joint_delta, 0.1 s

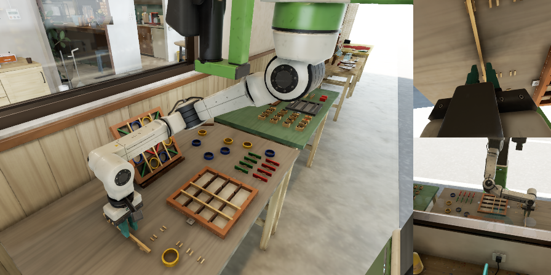R joints 5 59 -94 90 -121 87 -93, 630 339 49, 0 0 -100, 1 -100 0, 20. Torso joints 526. Base. Camera 175 571 650, 51 -70 -51, -80 -60 2

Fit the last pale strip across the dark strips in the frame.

R501497496498496493499500 B500500500
